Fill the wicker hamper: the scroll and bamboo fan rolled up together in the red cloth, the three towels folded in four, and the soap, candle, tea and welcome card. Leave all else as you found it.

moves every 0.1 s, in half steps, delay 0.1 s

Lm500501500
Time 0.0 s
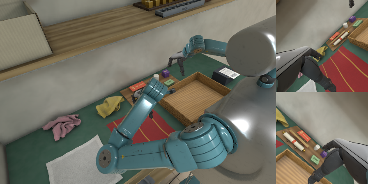C542 R547647459500600500443500582096t515488623i521606624m504606625e631620449 L498648383500600500557500418096t515512623i521394624m504394625e472640317

L503502508t500497501i500502501
L505504518t500492503i500505502m500503501e499494514
L506506534t500496501i500504501m500504500e495484522
L509510551502500502500t500485503i500510502m500507500e494476532
L514516567t500499500i500499500m500501500e495470542
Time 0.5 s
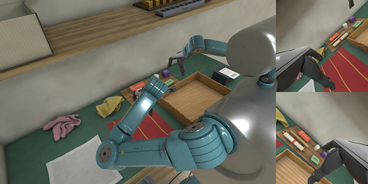C542 R547647459500600500443500582096t515488623i521606624m504606625e631620449 L499649390500600500557500418088t515505625i521403627m504399625e471637322

L515522579502500502500t500498500i500498499m500504500e503478552
L514526587504500502500t500502499i500501498m500504500e516494557
L514528587t500499499
L514530585504500502500t500493499i500504498m500508500
L514532585t500492500i500505499m500505500
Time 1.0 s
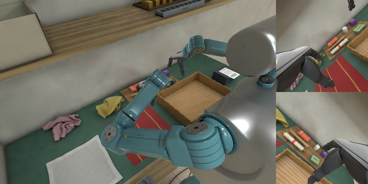C542 R547647459500600500443500582096t515488623i521606624m504606625e631620449 L503656412498600502557502418079t516500625i521408626m504405626e476636337

L512534585504500502500t500490500i500503500m500509500
L507534584504500502500t500496500i500505500m500505500
L505536582504500502500t500497500i500504500m500505500
L505540582504500502500t500497500i500504500m500505500
L505544582506500502500i500504500m500505500
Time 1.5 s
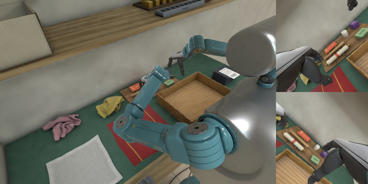C542 R547647459500600500443500582096t515488623i521606624m504606625e631620449 L504666434496600504557505418062t516492625i521414626m504414626e485638350

L503546580t500497500i500505500m500505500
L501546572504502502500t500497500m500505500
L500540562t500497500i500505500m500505500
L501532548504500502500t500497500i500505500m500505500e528496526
L500524534t500496500
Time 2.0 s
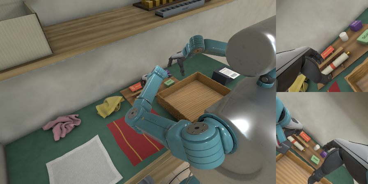C542 R547647459500600500443500582096t515488623i521606624m504606625e631620449 L505676452495600506557508418050t516487625i521421626m504422626e495638360

L499514518t499496500
L498506506t500495499i500504499m500503499
Lt500488498i500509499m500504499
Lt500499500i501500500m500499500
Lm500498500
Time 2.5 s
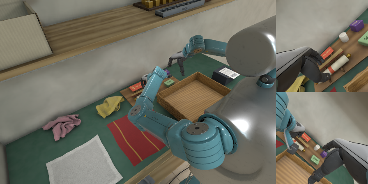C542 R547647459500600500443500582096t515488623i521606624m504606625e631620449 L504678454495600507557509418036t515478624i521429625m504426625e497637361

L500504502
L500508504498500498500t500502500i500499500m499500500
L498516506496502496500m500501500
L497524510494502496500
L497530510494502496500
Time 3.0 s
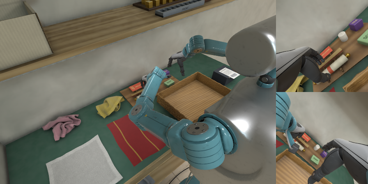C542 R547647459500600500443500582096t515488623i521606624m504606625e631620449 L504682455497600504556505417042t515482624i521425625m504425625e498637362

L498530506
L498530502
L498530500
L500526500
L500520500
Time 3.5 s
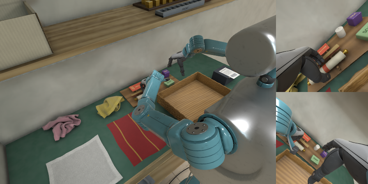C542 R547647459500600500443500582096t515488623i521606624m504606625e631620449 L504689456498600503556504417042t515482624i521425625m504425625e501639363

L500512500
hold
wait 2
Lt500495500i500505500m500504500
hold
Li500505500m500504500
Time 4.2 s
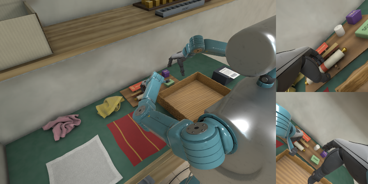C542 R547647459500600500443500582096t515488623i521606624m504606625e631620449 L504691456498600503556504417038t515480624i521427625m504427625e501640363

Lt500496500i500505500m500504500
Lt500496500m500504500
Lt500496500i500505500m500504500
Lt500496500i500505500m500504500
Lt500496500i500505500m500504500
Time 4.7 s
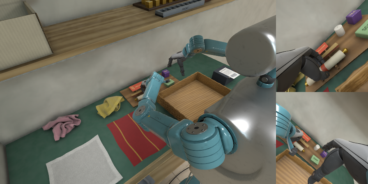C542 R547647459500600500443500582096t515488623i521606624m504606625e631620449 L504691456498600503556504417026t515475624i521434625m504433625e501640363

Lt500501500i500499500m500504500
Lt500497499i500502499m499500500
Lt500492498i499506498m500501499
Lt501486497i499509498m500502499
Lt501486497i499509498m500504499
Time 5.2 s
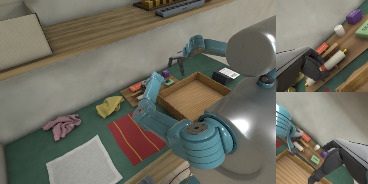C542 R547647459500600500443500582096t515488623i521606624m504606625e631620449 L504691456498600503556504417023t515473624i521435625m504434625e501640363

Lm500504499
Li500510497
hold
hold
L500492500
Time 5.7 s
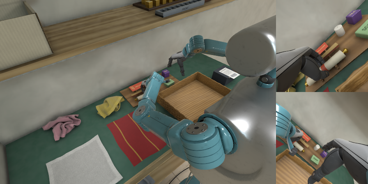C542 R547647459500600500443500582096t515488623i521606624m504606625e631620449 L504691456498600503556504417023t515473624i521436625m504434625e501640363

L500482500
L496468498
L494458494
L478450477
L459450457e442488464
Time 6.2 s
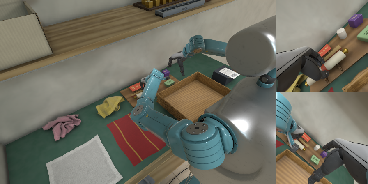C542 R548647459500600500443500582096t515488623i521606624m504606625e631620449 L502682454498600503556504417023t515473624i521436625m504434625e497638361

L448462441
L452478433
L459492429
L467498422
L474500415
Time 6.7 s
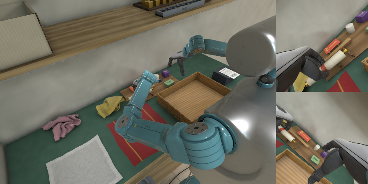C542 R547647459500600500443500582096t515488623i521606624m504606625e631620449 L490676436498600503556504417023t515473624i521436625m504434625e482639345

L482500411498498498500
L490500410e465502424
L500502412500498500500e469498426
L508504413
L515504419
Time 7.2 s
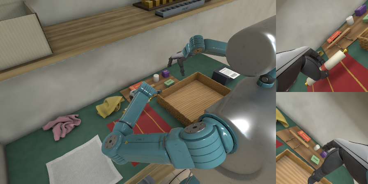C542 R547647459500600500443500582096t515488623i521606624m504606625e631620449 L489677412498600504557505418023t515473624i521436625m504434625e474641324

L519508421
L523516418
L529522416
L531526418
L533530424
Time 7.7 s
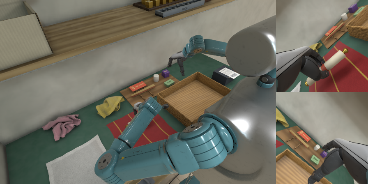C542 R547647459500600500443500582096t515488623i521606624m504606625e631620449 L496681391498600504557504418023t515473624i521436625m504434625e472642306

L533534430e503500452
L530538442
L527540456
L520536471
L513530481498500500500
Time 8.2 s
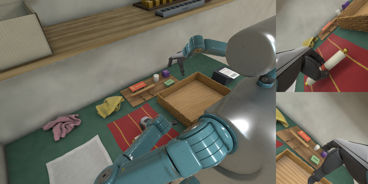C542 R547647459500600500443500582096t515488623i521606624m504606625e631620449 L503690377498600504557504418023t515473624i521436625m504434625e474643296

L507518491
L504508498
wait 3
L500500500
L500502500
L500506500
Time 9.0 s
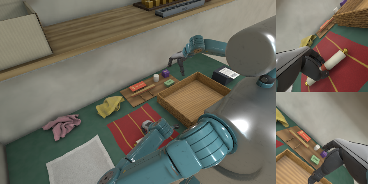C542 R547647459500600500443500582096t515488623i521606624m504606625e631620449 L504693376498600503557504418023t515473624i521436625m504434625e475644295

L500508500
L500508500
L500506500
L500506500
hold
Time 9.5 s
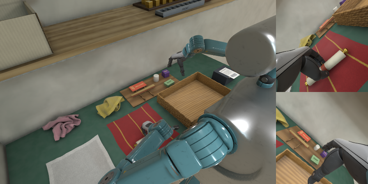C542 R547647459500600500443500582096t515488623i521606624m504606625e631620449 L504695376498600503557504418023t515473624i521436625m504435625e475645295

hold
Lt501490498i499506499
Lt500497499i500502499m500501499
Lt500501500i500499500m500499500
L498506500t500501500m500498500
Lt500501500i500498500m500498500
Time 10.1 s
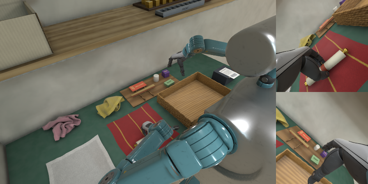C542 R547647459500600500443500582096t515488623i521606624m504606625e631620449 L504695376498600503557504418026t515475624i521434625m504434625e475645295

Lt500502500i500498500m500497500
Lt500506500i500493500m500494500
Lt500507500i500491500m500493500
Lt500505500i500493500m500494500
hold
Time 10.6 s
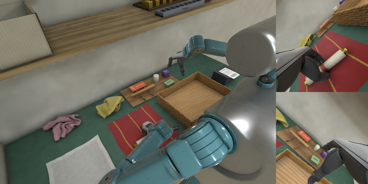C542 R547647459500600500443500582096t515488623i521606624m504606625e631620449 L504696376498600503557503418040t515481624i521426625m504426625e475645295

hold
hold
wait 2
L500486500
L500472500
L498460502
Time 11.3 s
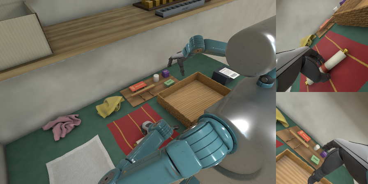C542 R547647459500600500443500582096t515488623i521606624m504606625e631620449 L504694376498600503557503418042t514482624i521425625m504425625e475645295

L497456508
L496456526
L495460546e493498549
L493466571e498502568
L490472589e505508582
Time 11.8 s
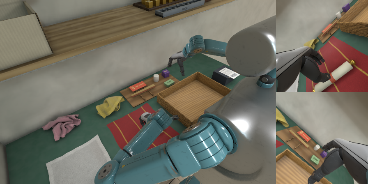C542 R547647459500600500443500582096t515488623i521606624m504606625e631620449 L503682385498600503557503418042t514482624i521425625m504425625e473643305

L491478601e512510589
L493484605e516506589
L495490601
L496496592502500500500t501499500i500501500m500501500
L496500588
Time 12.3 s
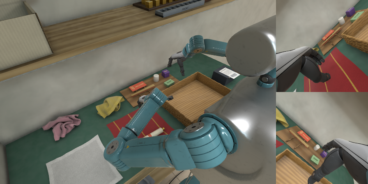C542 R547647459500600500443500582096t515488623i521606624m504606625e631620449 L501678411498600502557503418042t515482624i521425625m504425625e478645328

L498500588504500502500
L500500588506500504500t500499500m500501500
L502502588506500504500t500498500i500501500m500501500
L502504588506500504500t500496500i500503500e532486564
L502504588506500504500t500498500i500502500m500501500
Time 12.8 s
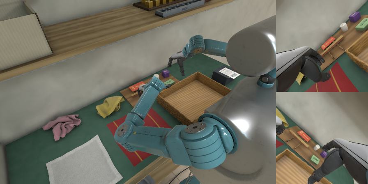C542 R547647459500600500443500582096t515488623i521606624m504606625e631620449 L500678432497600505557506418039t515480624i521426625m504426625e484644342

L500504586506500504500t500496500i500502500m500501500
L499506584t500501500i499500500
L495508582504500502500
L493512581i500499500
L492522569502500502500
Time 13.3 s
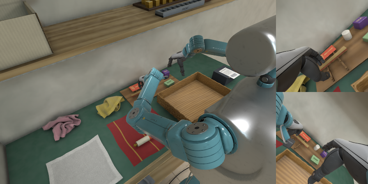C542 R547647459500600500443500582096t515488623i521606624m504606625e631620449 L500680455495600508557509418036t515479624i521428625m504427625e495639359

L492530557
L493528541
L494522526e526482522
L495512512
L496504504
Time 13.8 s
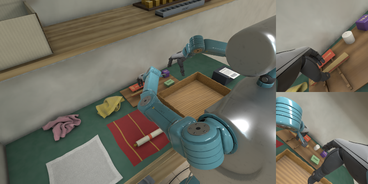C542 R547647459500600500443500582096t515488623i521606624m504606625e631620449 L498686467494599508557510418037t515479624i521427625m504427625e507632370

hold
hold
L500504500
L500508500
L500514500498500498500e507490508
L500520502496500496500e513486511
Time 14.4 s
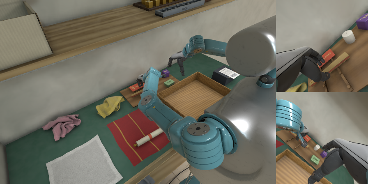C542 R547647459500600500443500582096t515488623i521606624m504606625e631620449 L498688467495600508557509418037t515479624i521427625m504427625e508632371

L498522502496500496500e519488513
L500522502496500496500e521494513
L500514502496500498500e517492511
L500510500e511494507
hold
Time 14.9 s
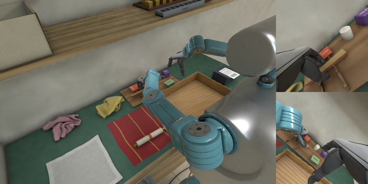C542 R547647459500600500443500582096t515488623i521606624m504606625e631620449 L498692468497600504557505418037t515479624i521427625m504427625e512629374

hold
L500502500
hold
hold
Lt500497500i500503500m500502500
Lt500495500i500505500m500504500
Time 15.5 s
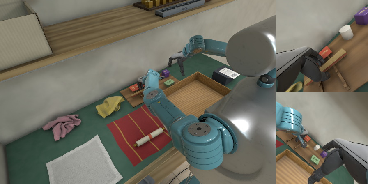C542 R547647459500600500443500582096t515488623i521606624m504606625e631620449 L498692467497600504557505418036t515479624i521428625m504428625e513629374

Lt500495500i500505500m500504500
Lt500495500i500505500m500504500
Lt500496500i500505500m500504500
Lt500496500i500505500m500504500
Lt500496500i500505500m500504500
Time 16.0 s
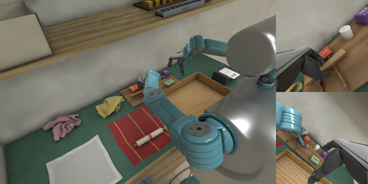C542 R547647459500600500443500582096t515488623i521606624m504606625e631620449 L498692467497600504557505418023t515472624i521435625m504433625e513629374

Lt500496500i500505500m500504500
Lt500496500i500505500m500504500
Lt499500500i500501500m500504500
Lm500505500
Lt500495499i500504499m500500499
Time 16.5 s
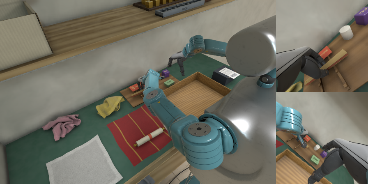C542 R547647459500600500443500582096t515488623i521606624m504606625e631620449 L498692467497600504557505418016t515470625i521439626m504439625e513629374

Lt501488497i499508498m500501499
Lt502482495i499511497m500502499
Lt502482494i499512496m500504498
Lm500505498
hold
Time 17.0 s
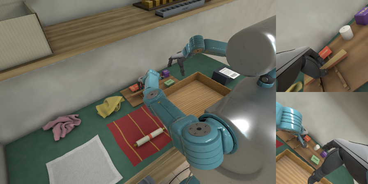C542 R547647459500600500443500582096t515488623i521606624m504606625e631620449 L498692467497600504557505418013t515468624i521440626m504439625e513629374

Lt502484495
hold
L500498500
L500486500
L500474498
L495460492
L491452483e445486480
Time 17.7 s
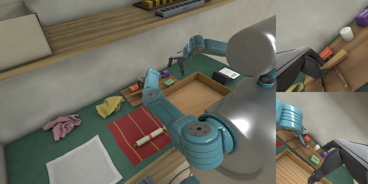C542 R547647459500600500443500582096t515488623i521606624m504606625e631620449 L498690467497600504557505418013t515468624i521440626m504439625e510629373

L475446460
L460450436
L455466423
L461484418
L470496414498500498500
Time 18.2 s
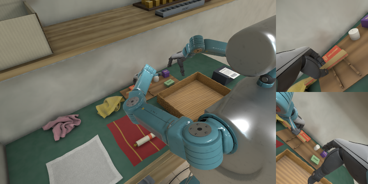C542 R547647459500600500443500582096t515488623i521606624m504606625e631620449 L490677453497600505557506418013t515468624i521440626m504439625e486629357

L474500408496500496500
L480502403e443502422
L486502403496500498500
L496502404496500498500
L504502408
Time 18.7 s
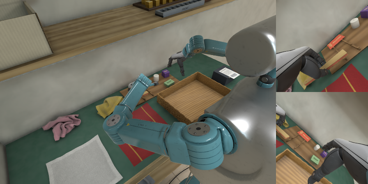C542 R547647459500600500443500582096t515488623i521606624m504606625e631620449 L485677428498600503557503418013t515468624i521440626m504439625e472630336

L512504409498500498500
L520508408
L526514408e484500433
L530520408e488500435
L534526414e494504440
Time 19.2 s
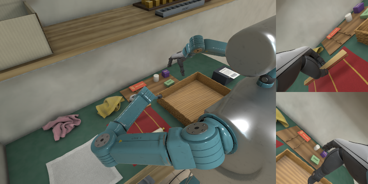C542 R547647459500600500443500582096t515488623i521606624m504606625e631620449 L490679404499600502557503418013t515468624i521440626m504439625e467631317

L535532420
L530534438
L525536456
L518532473
L513526483i499513495
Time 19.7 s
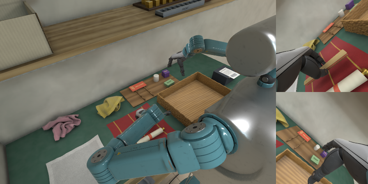C542 R547647459500600500443500582096t515488623i521606624m504606625e631620449 L497686388499600502557502418013t515468624i521440626m504439625e468634307

L505516492
hold
hold
hold
L498502502
L498504502
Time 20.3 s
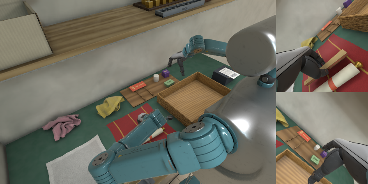C542 R547647459500600500443500582096t515488623i521606624m504606625e631620449 L499690385499600502557502418013t515468624i520440626m504439625e469635306

L498508502
L496512504
L498512502
L498512502
L500514500
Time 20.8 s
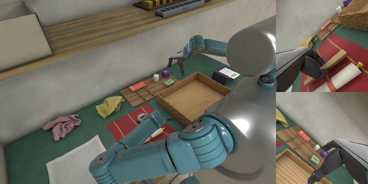C542 R547647459500600500443500582096t515488623i521606624m504606625e631620449 L498693386499600502557502418013t515468624i520440626m504439625e469636306

L500514500
L500510500
L500508500
hold
hold
